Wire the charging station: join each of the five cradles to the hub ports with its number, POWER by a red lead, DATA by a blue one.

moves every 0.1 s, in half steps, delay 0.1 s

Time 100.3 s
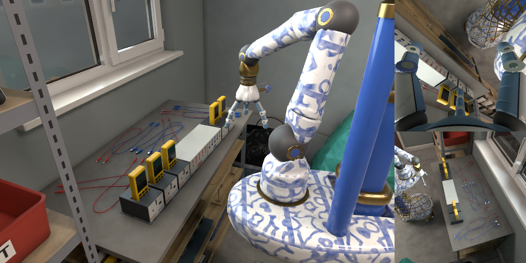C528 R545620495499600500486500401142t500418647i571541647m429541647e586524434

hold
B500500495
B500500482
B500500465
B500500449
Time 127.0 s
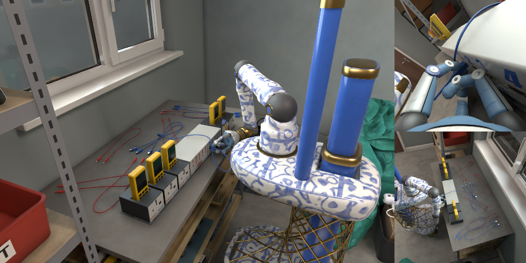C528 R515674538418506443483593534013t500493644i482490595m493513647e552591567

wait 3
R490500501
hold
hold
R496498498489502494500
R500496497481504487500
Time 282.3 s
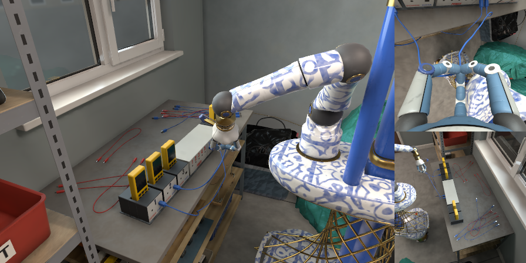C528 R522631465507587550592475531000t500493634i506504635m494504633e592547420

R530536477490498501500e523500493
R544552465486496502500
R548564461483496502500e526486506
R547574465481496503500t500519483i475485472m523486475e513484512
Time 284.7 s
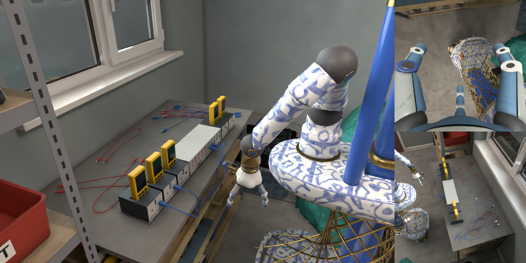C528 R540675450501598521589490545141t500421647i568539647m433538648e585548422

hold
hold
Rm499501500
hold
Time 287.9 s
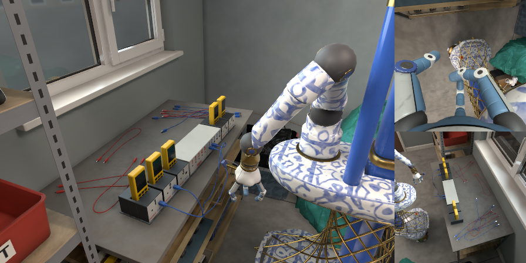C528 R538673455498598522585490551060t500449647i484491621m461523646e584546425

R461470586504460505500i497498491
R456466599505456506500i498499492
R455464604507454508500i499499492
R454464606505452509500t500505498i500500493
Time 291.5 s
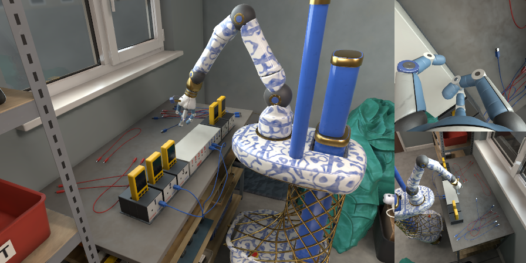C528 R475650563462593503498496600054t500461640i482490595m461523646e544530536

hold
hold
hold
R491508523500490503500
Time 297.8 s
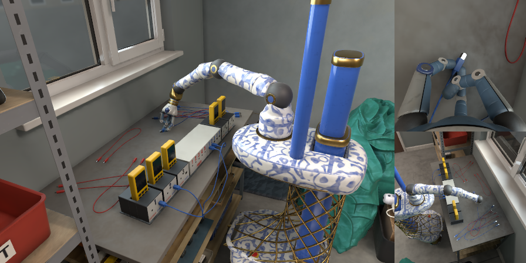C528 R446682608461587468426492567014t500486644i482490595m496508646e525592581

Rt500525486m500484495
Rt500524485m505480492
Rt500522486m509478491
Rt500519488m509478491
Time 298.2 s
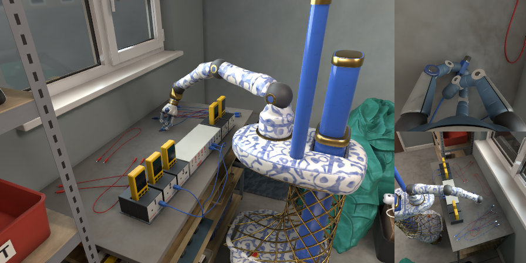C528 R447682608461587468426492567012t500494642i482490595m495515646e525592581

hold
R499498498
R499480498
R500460500
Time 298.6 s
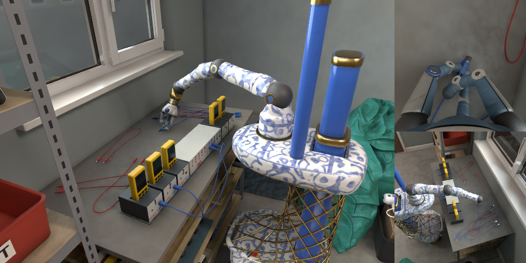C528 R446682608462587468426492567012t500495643i482490595m495516646e525590580

R500448500
R500446500
R500452500
R500464500
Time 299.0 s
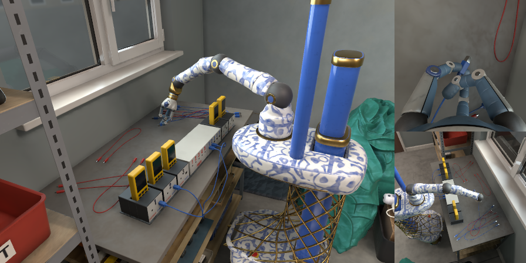C528 R446671608461587468426491567012t500495643i482490595m495516646e527583579

R500482500
R500494500
hold
hold
B499501500
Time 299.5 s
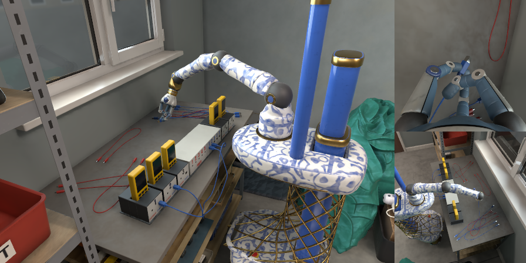C528 R446668608461587468426492567012t500495643i482490595m495516646e527582579

B493504500
B483510500
B473517500
B468520500
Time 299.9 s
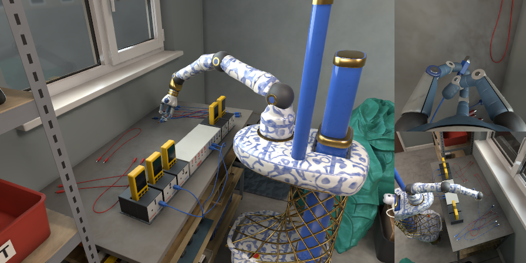C528 R449668603462587468426492567012t500495643i482490595m495516646e531582572

B470518500
B479513500
B490506500
hold
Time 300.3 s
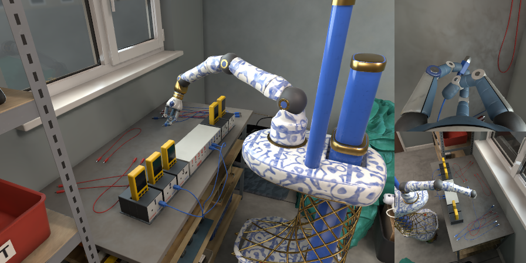C528 R456667592461587468426491567012t500495643i482490595m495516646e537582563

hold
hold
hold
hold
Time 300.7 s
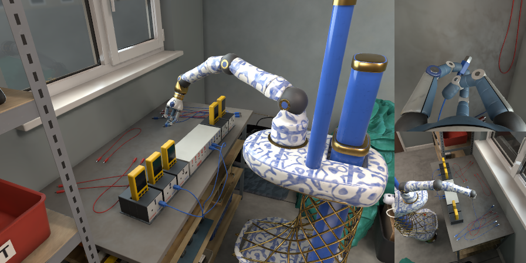C528 R456668592461587468426492567012t500495643i482490595m495516646e536582563

hold
R511488480492508494500
R523474456484518485500
R536462435476526478500
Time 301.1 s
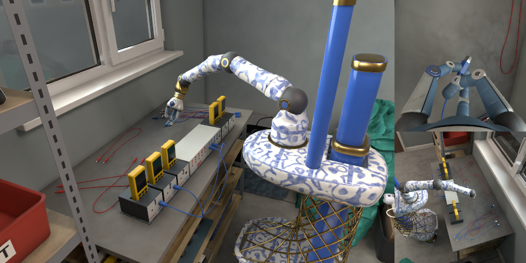C528 R458665587464587466430499572012t500495643i482490595m495516646e537576562

R546454416468532475500
R555450405462536474500
R560450401459536477500
R566458399459534480500
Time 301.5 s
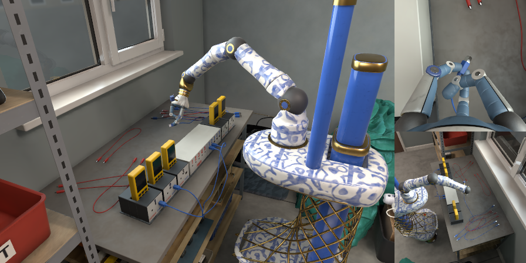C528 R470655567467582453454530584012t500495643i482490595m495516646e544559556

R570466400460532484500
R576476401464528489500
R583484403467524492500
R589492407469522495500
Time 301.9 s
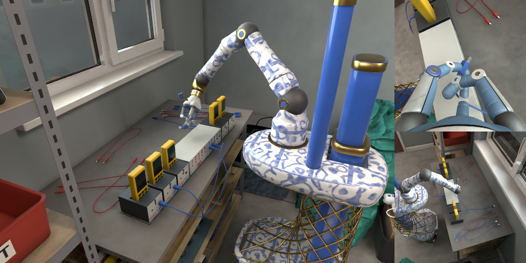C528 R486650545462571441476554580012t500495643i482490595m495516646e555546552

R594498414472520495500
R602508423470520496500
R610518437472520498500
R616532461470522499500
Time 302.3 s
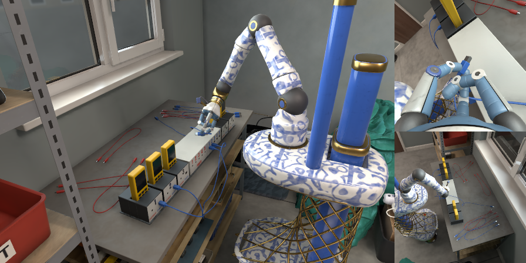C528 R508651528453559435490570571012t500495643i482490595m495516646e567541553

R617544486467524502500
R605550521461532507500
R589552548457540508500
R563550564458540510500
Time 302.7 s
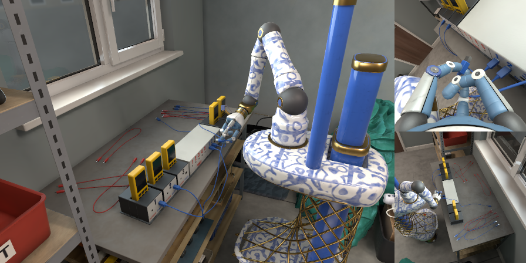C528 R530661531434538435501587549012t500495643i482490595m495516646e582557571

R536548569464538513500
R514546559471532512500
R501540544479524510500
R487528527491514505500
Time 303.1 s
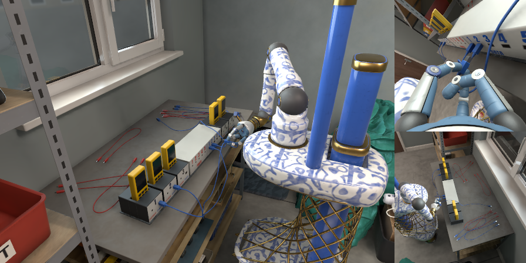C528 R534670544417517446502596528012t500495643i482490595m495516646e594579582

R477514517
R478504511
R484500509
R491500505
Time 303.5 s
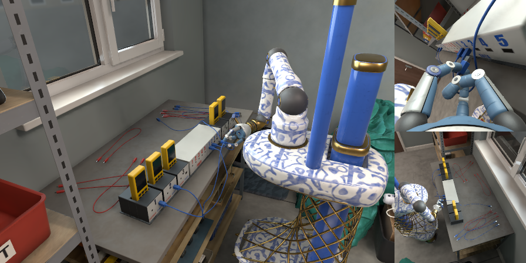C528 R529672547416516448502596527012t500495643i482490595m495516646e593581583

hold
hold
hold
R493506501500498497500
R486512502502498496500
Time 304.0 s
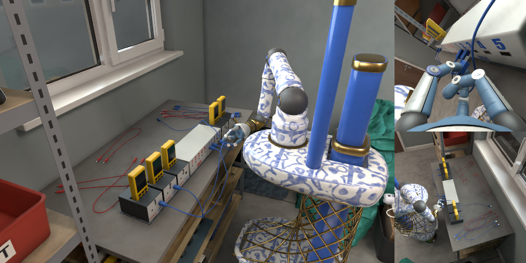C528 R529672547416517448502596527012t500495643i482490595m495516646e592581583

R485510505502498496500
R490504506
R493500504
R494500502
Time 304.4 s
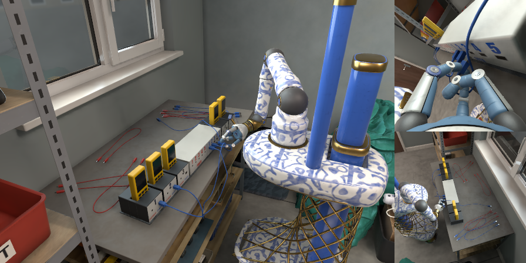C528 R526674548417519447504596528012t500495643i482490595m495516646e590582583

hold
hold
hold
R497498500500502503500
R494498502
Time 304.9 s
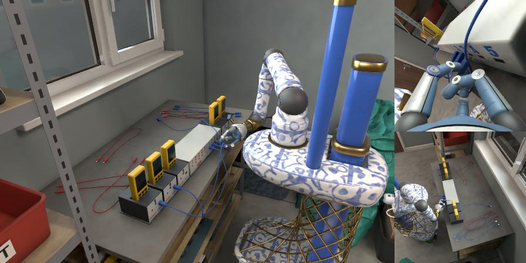C528 R526674549417519447504596528012t500495643i482490595m495516646e590582583

R493500504498502501500
R493500504
R494500502
R494500502
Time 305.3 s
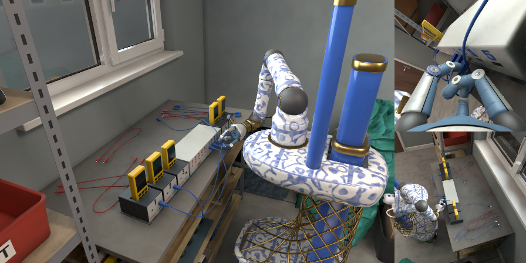C528 R524673549416518448503596527012t500495643i482490595m495516646e589583584

R494500502
hold
hold
R494502502504500502500
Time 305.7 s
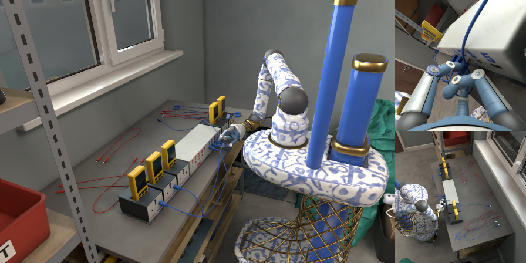C528 R524673549416518448503596527012t500495643i482490595m495516646e589583584

R493502504505500503500
R491502502507500505500
R491502502507498505500
R491502505505498503500
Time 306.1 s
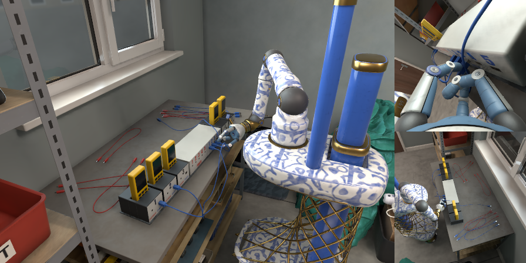C528 R523674550416517448500595531012t500495643i482490595m495516646e589583584

R490502503504500505500
R490502503504500505500
R488502505504500502500
hold
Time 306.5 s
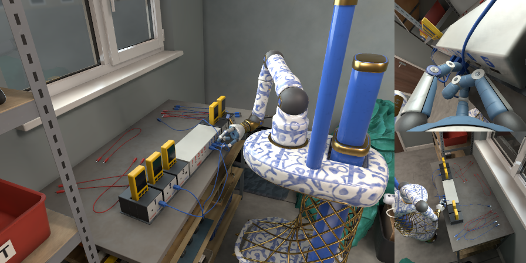C528 R523674550416517448498594534013t500495643i482490595m494516647e589584584

hold
hold
hold
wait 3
R491500505498500504500
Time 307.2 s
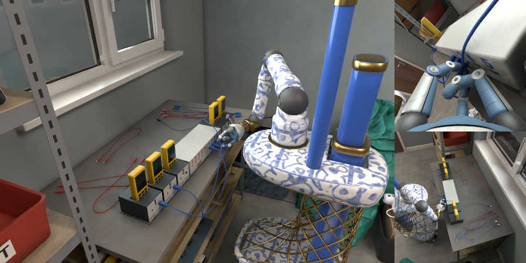C528 R522674550416517448498594534013t500495643i482490595m493516647e589584584

R491500505495500507500
R490500506
hold
R488500505501500502500
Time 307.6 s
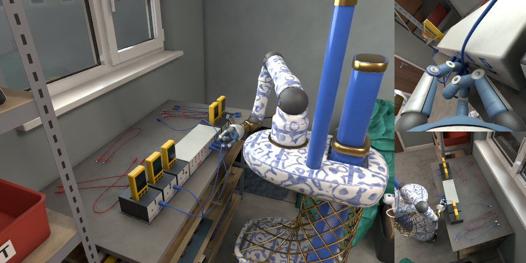C528 R522674550416514447495595532013t500495643i482490595m493515647e590586584

hold
hold
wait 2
R490500503503502500500
hold
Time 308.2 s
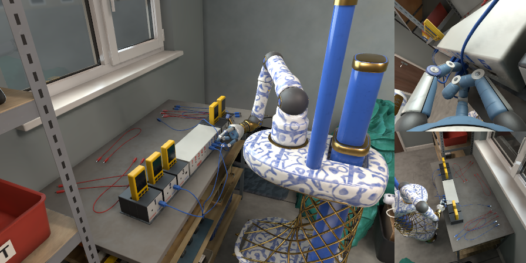C528 R522674551417514447495594533013t500495643i482490595m492515647e589585584

R488502505503502500500
hold
R489502502506500498500
R491502502510500497500
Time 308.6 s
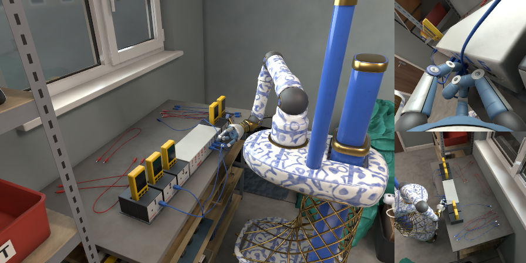C528 R522674551416515447495594535013t500495643i482490595m492515647e589584584

R491500502497500503500
R493502504484500509500
R493502504491502505500
R493500501506502498500
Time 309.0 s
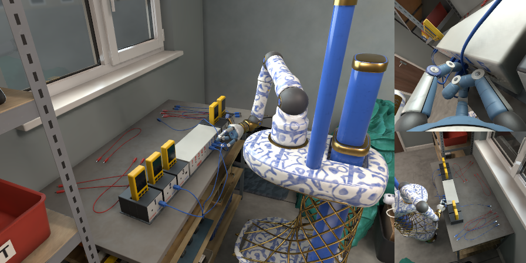C528 R522674551416511446493595531013t500495643i482490595m492515647e590587585

hold
hold
hold
R491502502
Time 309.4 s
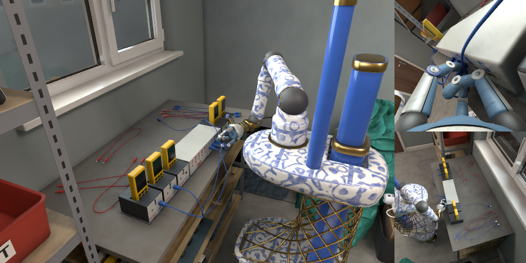C528 R521674551416515447495594534013t500495643i482490595m492515647e589585584

R490502503
hold
R491500502499502498500
R496500501491504492500
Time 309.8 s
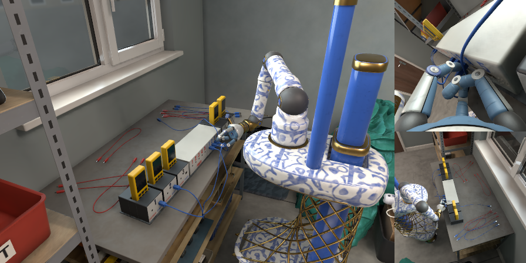C528 R521674551416515447495594534013t500495643i482490595m492515647e589585584

R500498500483504486500
R500498500487502490500
hold
hold
